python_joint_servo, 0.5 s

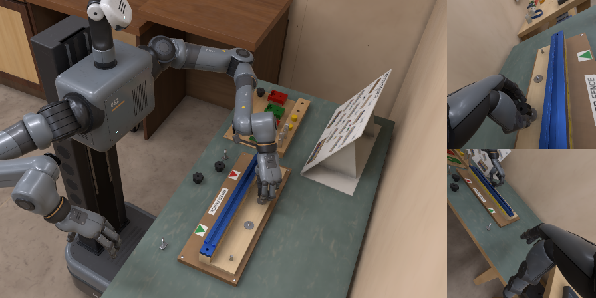R joints -49 63 69 139 103 -77 -9, 339 -420 182, 0 0 -100, 91 42 0, 96, tips 17 -13 122, 29 106 123, 6 107 125, -18 107 121. L joints 58 56 -59 111 64 -57 23, 594 60 62, 0 0 -100, -71 70 0, 27, tips 17 -23 123, 25 -67 125, 6 -67 125, -14 -43 56. Torso joints 626. Camera 907 -858 1179, -32 64 -70, 86 50 6
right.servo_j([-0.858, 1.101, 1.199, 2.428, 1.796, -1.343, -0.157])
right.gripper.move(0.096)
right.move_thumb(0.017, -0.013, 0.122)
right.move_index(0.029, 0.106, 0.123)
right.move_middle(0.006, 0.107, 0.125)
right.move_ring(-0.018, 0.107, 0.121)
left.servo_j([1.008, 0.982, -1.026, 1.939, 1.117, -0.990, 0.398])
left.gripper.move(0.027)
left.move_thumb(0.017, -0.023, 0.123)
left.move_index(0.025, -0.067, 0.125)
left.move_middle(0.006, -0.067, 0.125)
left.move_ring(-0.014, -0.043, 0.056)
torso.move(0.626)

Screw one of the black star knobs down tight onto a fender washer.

right.move_index(0.029, 0.106, 0.124)
left.servo_j([0.996, 0.980, -1.033, 1.944, 1.086, -0.979, 0.407])
left.gripper.move(0.012)
left.move_thumb(0.019, -0.043, 0.118)
left.move_index(0.024, -0.058, 0.122)
left.move_middle(0.006, -0.057, 0.121)
left.move_ring(-0.013, -0.042, 0.056)
